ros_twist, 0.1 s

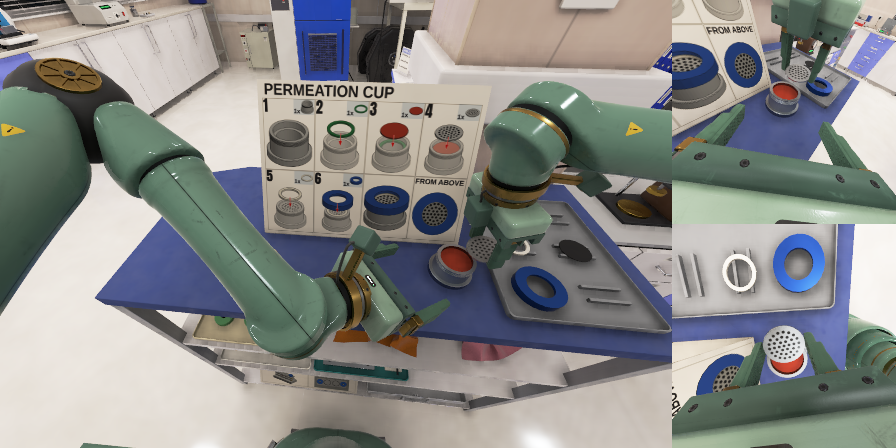R 433 -232 984, 2 -21 -98, -99 -13 1, 55. L 371 -103 977, 50 -78 -38, -84 -54 0, 104. Base. Camera 172 6 1307, 67 5 -74, 7 -100 0

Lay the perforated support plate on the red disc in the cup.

right_twist: {linear: {x: 0.006, y: 0.034, z: -0.012}, angular: {x: 0.00, y: 0.00, z: 0.00}}
right_gripper: {position: 0.049}
left_twist: {linear: {x: 0.000, y: 0.000, z: 0.000}, angular: {x: 0.00, y: 0.00, z: 0.00}}
left_gripper: {position: 0.104}
cmd_vel: {linear: {x: 0.000, y: 0.000}, angular: {z: 0.00}}
